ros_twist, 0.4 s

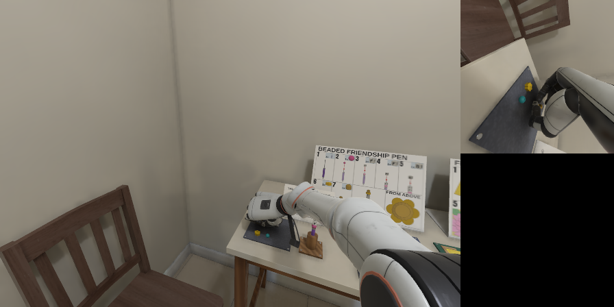R 714 82 11, 58 -16 -80, 26 96 0, 0, tips 25 50 154, 26 80 157, 9 62 99, -14 57 89, -30 56 80. Base. Camera 35 164 540, 94 8 -32, 8 -100 0

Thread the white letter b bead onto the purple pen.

twist: {linear: {x: -0.048, y: -0.077, z: 0.142}, angular: {x: 0.00, y: 0.00, z: -0.04}}
gripper: {position: 0.000}
thumb: {thumb_x: 0.000, thumb_y: 0.000, thumb_z: 0.000}
index: {index_x: 0.000, index_y: 0.000, index_z: 0.000}
middle: {middle_x: 0.000, middle_y: 0.003, middle_z: -0.006}
ring: {ring_x: -0.001, ring_y: 0.004, ring_z: -0.007}
little: {little_x: -0.001, little_y: 0.001, little_z: -0.003}
cmd_vel: {linear: {x: 0.000, y: 0.000}, angular: {z: 0.000}}
